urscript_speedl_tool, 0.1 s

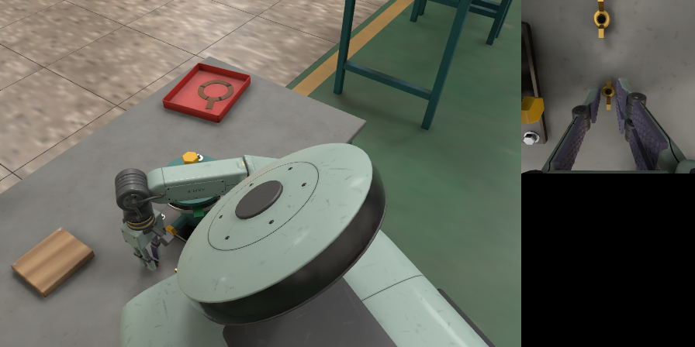R -271 972 674, 0 100 0, -52 0 -85, 21. Base. Camera 1004, 0 71 70, 100 0 0

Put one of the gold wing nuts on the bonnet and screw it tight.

speedl(in_tool([0.000, 0.000, 0.000, 0.00, 0.00, 0.00]), a=5)
rq_move(255)
set_base([0.000, 0.000, 0.00])
